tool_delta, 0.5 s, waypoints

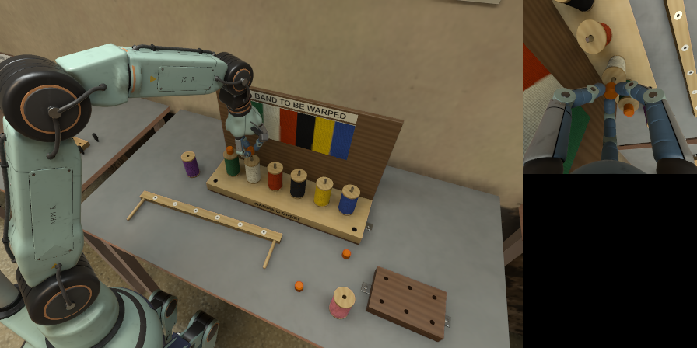R -56 579 616, 10 99 11, -99 11 -10, 16, tips 0 -16 146, 15 8 146, -13 7 146. Base. Camera 753, -3 75 66, 100 4 0

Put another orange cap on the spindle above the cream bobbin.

R503500512500500500485t500513494i484492491m515491491 B500500500
